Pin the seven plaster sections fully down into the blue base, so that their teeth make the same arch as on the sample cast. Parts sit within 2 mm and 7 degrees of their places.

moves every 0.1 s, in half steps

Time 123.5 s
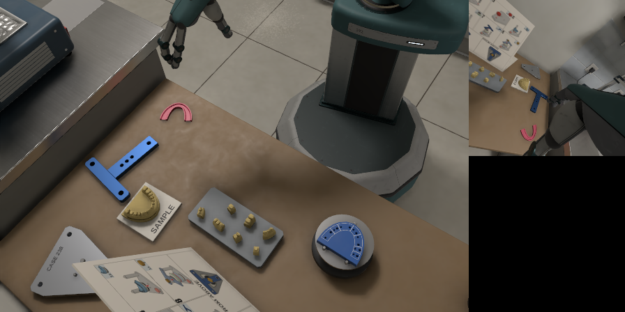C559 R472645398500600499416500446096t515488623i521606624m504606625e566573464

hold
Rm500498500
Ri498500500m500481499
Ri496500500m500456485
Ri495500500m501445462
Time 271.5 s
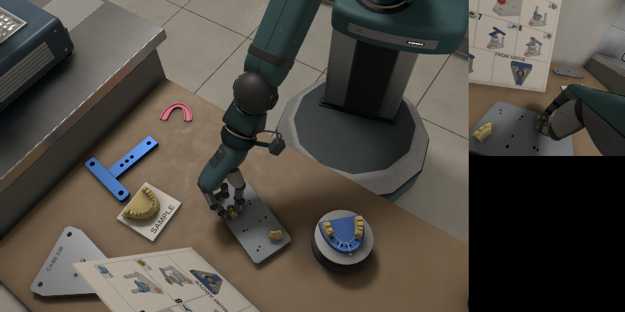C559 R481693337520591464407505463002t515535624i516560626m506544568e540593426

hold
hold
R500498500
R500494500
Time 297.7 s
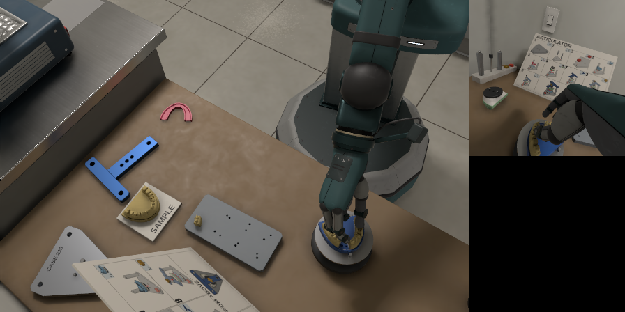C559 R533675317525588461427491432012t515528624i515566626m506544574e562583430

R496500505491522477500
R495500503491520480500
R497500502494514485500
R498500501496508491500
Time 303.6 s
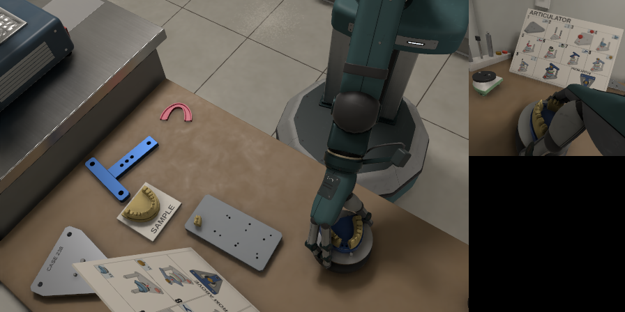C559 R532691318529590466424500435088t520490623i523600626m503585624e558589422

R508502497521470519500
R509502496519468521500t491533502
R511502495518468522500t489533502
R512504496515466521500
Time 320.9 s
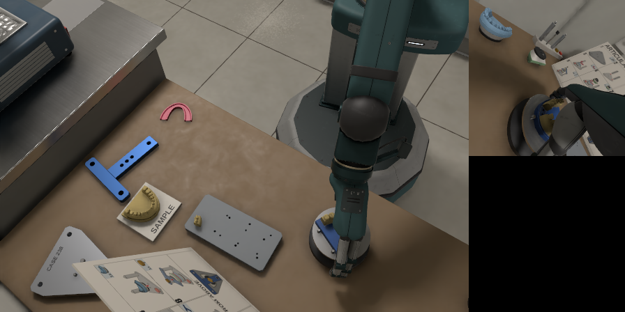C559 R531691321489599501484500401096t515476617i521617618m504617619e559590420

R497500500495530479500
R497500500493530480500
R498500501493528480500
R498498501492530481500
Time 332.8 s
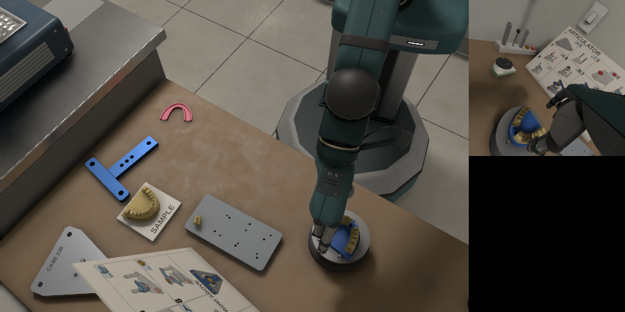C559 R524676320508599494453499412044t515507624i515589625m506543575e558587425

R433512526488534486500t500515500i500488500
R431514524488534486500i500489500
R430518525488534486500t500509500i500488500
R428518527486534488500t500508500i500488500
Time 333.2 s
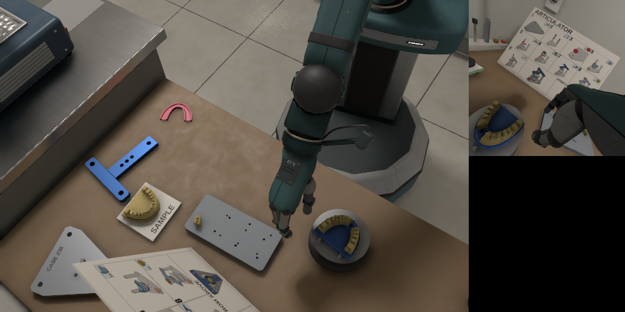C559 R510679325515597482432497427022t515522625i515574626m506543575e553587427

R429516528486534488500t500504499i500494499m500500499
R431514527486532488500t500501500i499497500m500501500
R431514527485532489500t501506498i501493498m500500499
R431512527485532489500t501517495i502482495m500500497
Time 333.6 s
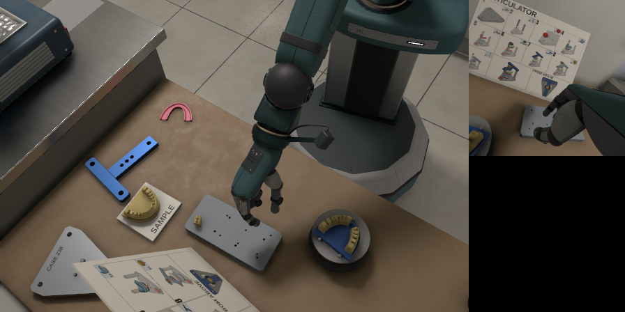C559 R496682329518593468416498446014t515527624i515567625m506544574e548588428

R431512527486532488500t500502500i500498500m500500501
R431512527485532489500t501508498i501493498m500500499
R434510528485532489500t499492503i498509503m500500502
R434510528485530489500i499506502
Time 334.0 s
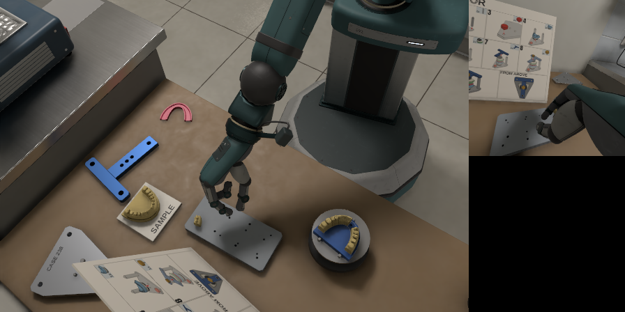C559 R482684334517587454405501468000t516535622i516558623m506543573e543590428

R434508528483530490500
R437506525484528492500
R443506523486524490500
R457504519488518494500
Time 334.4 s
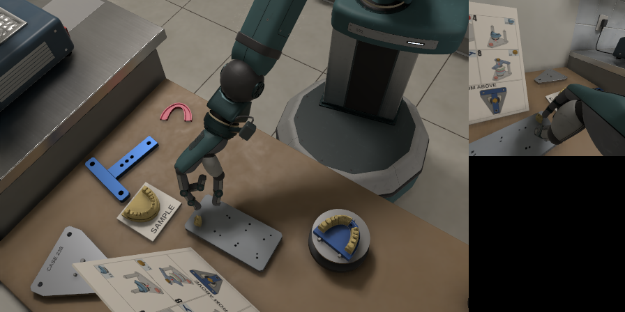C559 R468686338513580441401506487011t515529625i515565626m506543574e538592429

R472502513492512496500
R484502509496506498500
hold
R498500501
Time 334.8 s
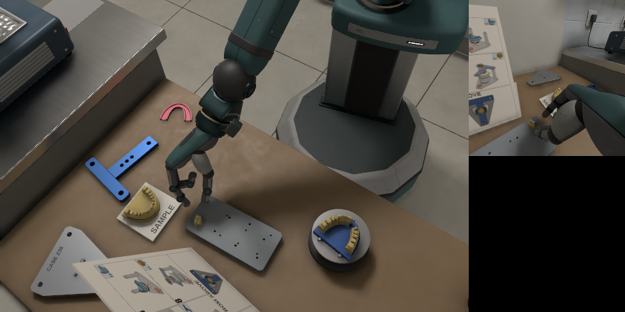C559 R464686340511577437401508493011t515529625i515565626m506543574e536593429

hold
hold
R499502488500498500500
R500506476500496500500
R500518473501496502500
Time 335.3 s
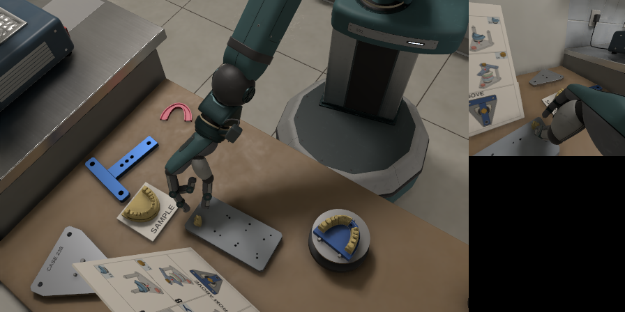C559 R464687336511578438401507491011t515529625i515565626m506543574e536594428

R501528477501496502500
R501530487500498500500
R499524496
R500516500
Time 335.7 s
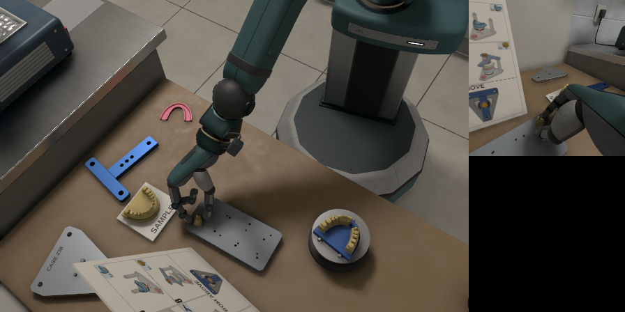C559 R465693334512578438401507490011t515529625i515565626m506543574e534598425

R500510500
hold
R501502502
hold
Ri499501500
Rt501506500i500495500
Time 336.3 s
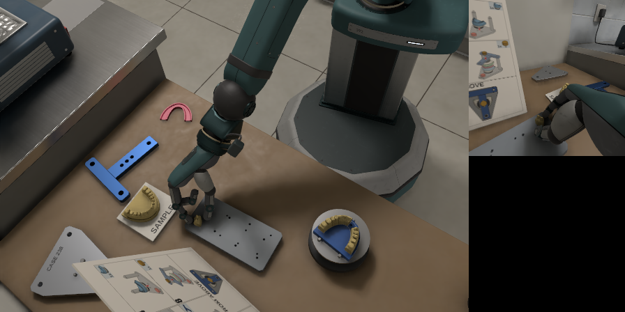C559 R465693334512578438401507490011t515528625i516564626m506543574e533598424

hold
Rt500506500i500494500
Rt500505500i500494500
Rt500501499i500498499
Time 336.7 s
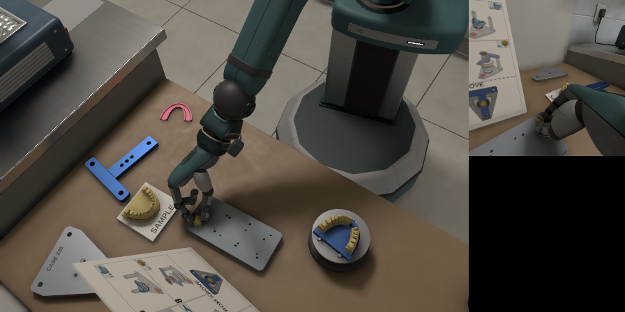C559 R465693334512578438401507490003t515534625i516560626m506543574e533598424

Rt501505498i501495498m500500499
Rt501509497i502491497m500500497
Rt501511497i502490497
Rt500507498i501493498m500500497
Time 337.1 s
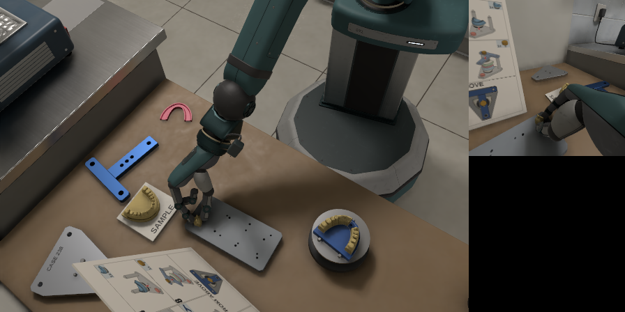C559 R465693334512578438401507490001t516535624i516559626m506544572e533598424

Rt500504499i500496499m500500497
Rm500500497
Rm500500497
Rm500500497
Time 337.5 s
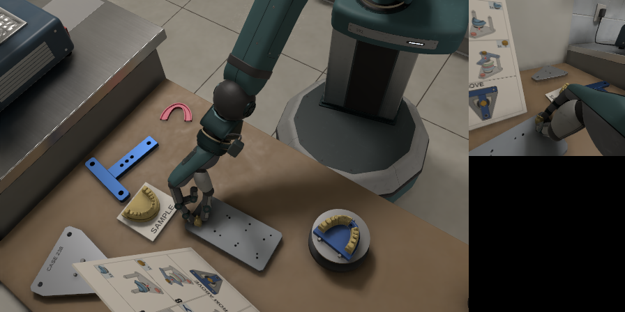C559 R465693334512578438401507490002t515535624i516559626m506544569e533598424

hold
hold
R500498500
R500494500
R500486500
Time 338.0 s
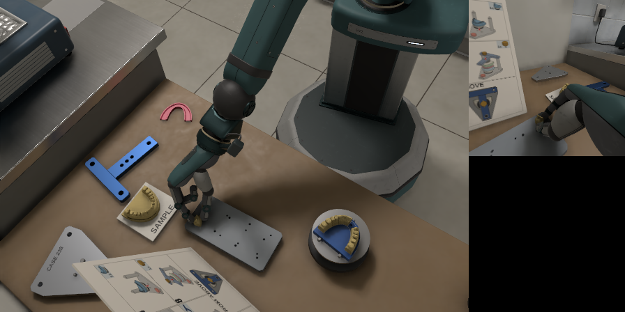C559 R465693334512578438401507490002t515535624i516559626m506544567e534598424

R502478499
R515472497500498500500
R531466495500496500500
R553458492503492500500
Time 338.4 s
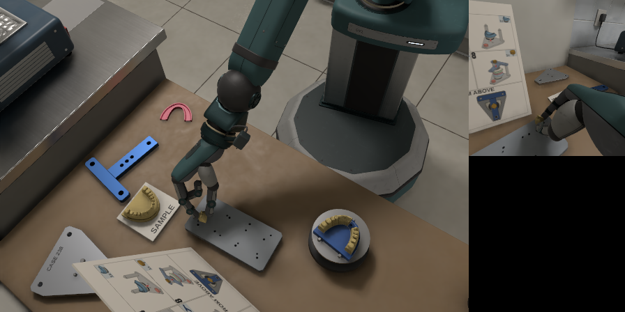C559 R469686334513578438401507488002t515535624i516559626m506544567e536595426

R572450491503488500500
R584442487503486500500
R590438485502486499500i501494498
R593444486502484499500t501506498i501493497m500501499
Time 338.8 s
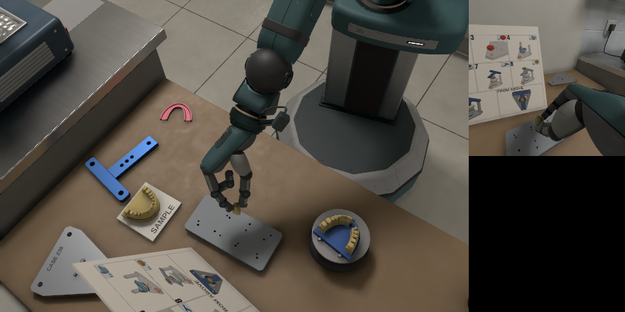C559 R485676332518579441402507479002t515535624i516559626m506544567e546587432

R593456486503484500500t501507498i501492497m500501498
R592472484503484500500t501509497i501492497m500501498
R592486484503484500500t501510497i501491497m500500498
R593496483503482500500t501509498i501492498m500500498
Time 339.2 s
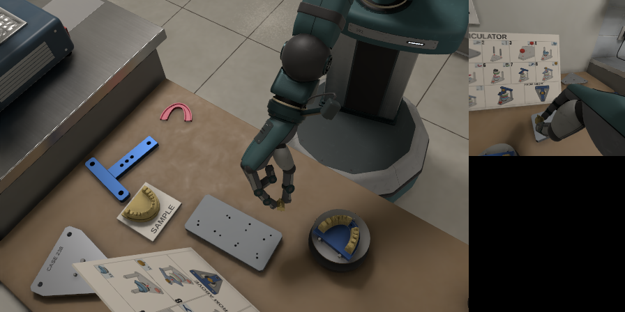C559 R506669329526580445406507466002t516535624i516558625m506545564e555582436

R593498483500482500500t501509497
R592500484500482500500
R593500486502482499500t500507498i501493498
R587502485502482499500t500505499
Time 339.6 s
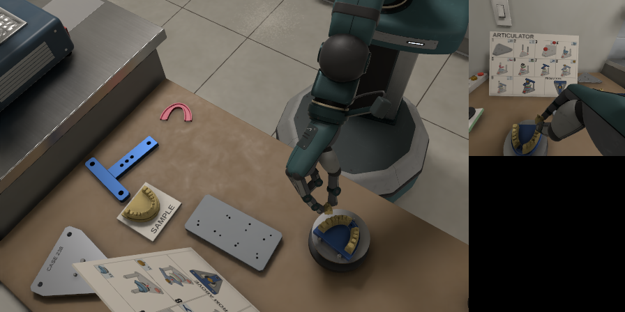C559 R525669327532580450411507455002t516535624i516559626m506545563e561580438

R578508486502484499500t500504499i501494498m500500501
R556516489500488500500t500506499i501493498
R535524494500494500500t501504499i501496499m500500502
R518522497m500499502
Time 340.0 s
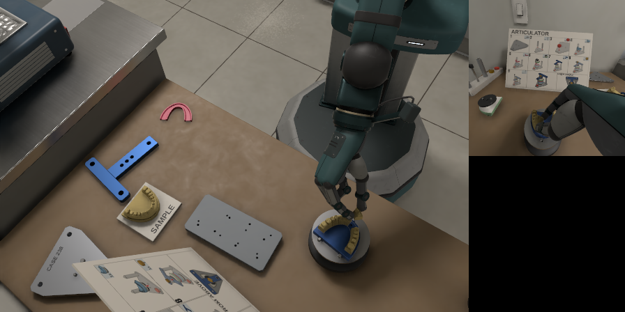C559 R535673325535581453415507449003t516535625i516559626m506545565e563580436

R506514498
R502506499500500500500
hold
R500500500
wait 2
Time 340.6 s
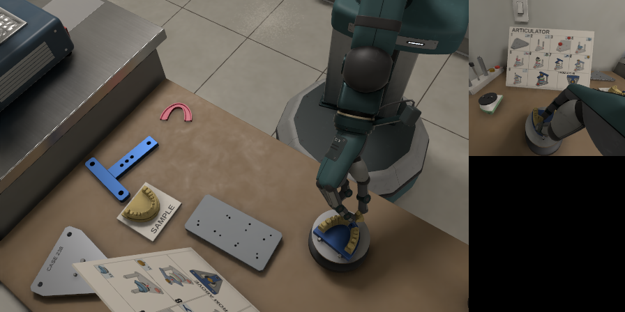C559 R536674325535581452415507448002t516535624i516559626m507544566e563580435

R500502500497498502500
R501504502495498503500
R501512502495498503500
R500520500495500503500
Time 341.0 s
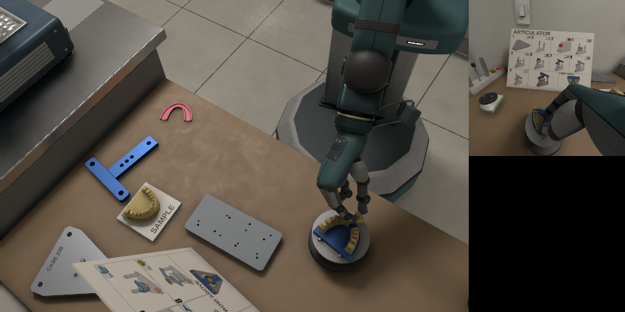C559 R536676325534580451415503447002t516535624i516559626m507544566e563580435

R500522500
R500520500
R500514500500500500500
R500510500
